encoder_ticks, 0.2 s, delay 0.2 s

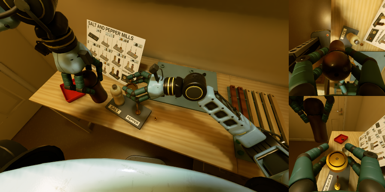R joints 32 32 -48 126 71 -47 70, 376 97 263, 12 94 -31, 99 -13 0, 35, tips 19 -26 131, 19 26 131, -19 31 132, -19 -30 132. L joints 127 67 -100 132 -63 97 59, 327 209 321, 0 -3 -100, 99 -13 1, 35, tips 19 26 131, 19 -26 131, -19 -27 131, -19 27 130. Torso joints 782. Base. Camera 122 10 608, 53 7 -84, 13 -99 0
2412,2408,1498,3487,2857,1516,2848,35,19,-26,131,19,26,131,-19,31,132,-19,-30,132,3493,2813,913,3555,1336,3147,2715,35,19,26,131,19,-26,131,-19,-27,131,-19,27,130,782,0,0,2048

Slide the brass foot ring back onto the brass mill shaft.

2396,2425,1500,3487,2873,1528,2821,35,19,-25,130,19,26,131,-19,-12,114,-19,12,114,3493,2812,913,3555,1336,3148,2715,20,18,17,129,20,-11,127,-18,-7,125,-18,6,123,782,0,0,2048
